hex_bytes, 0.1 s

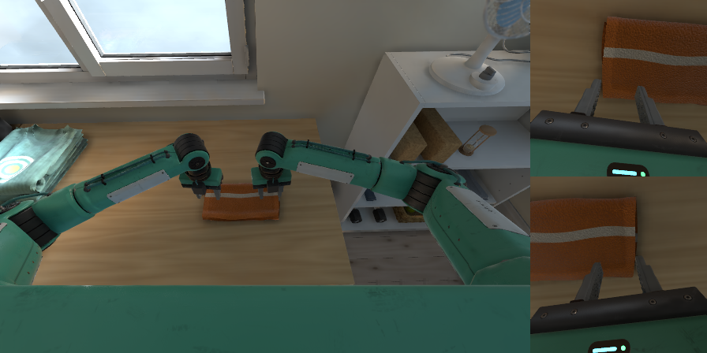R 17 625 377, 0 100 0, 99 0 14, 48. L -181 622 370, 0 100 1, 100 1 -7, 51. Base. Head 0 54. Camera 1454, 0 81 58, 100 0 0

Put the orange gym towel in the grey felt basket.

8208027FA7FF7FC83B8F38228088048018057C689C800800800800800
